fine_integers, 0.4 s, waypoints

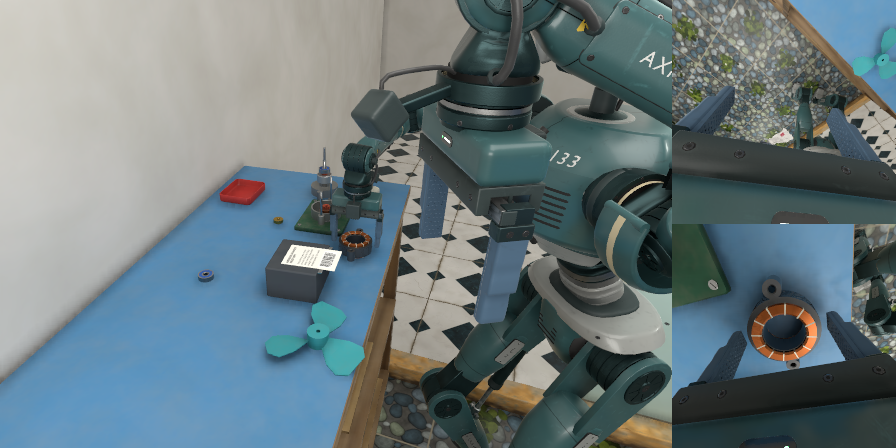R 364 -287 35, 0 0 -100, -90 44 0, 96. L 441 370 415, 0 0 -100, 0 -100 0, 110. Base. Camera 605 673 635, -17 -85 -49, -98 19 1
36424,-28727,3458,16610,-26651,-7,9599,44150,36994,41496,-31415,13,-76,11000,0,0,0

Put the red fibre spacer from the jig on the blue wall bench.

37028,-30880,13458,14928,-27653,3,5856,44075,36903,41478,-31421,1,-2,11000,10,-6,2
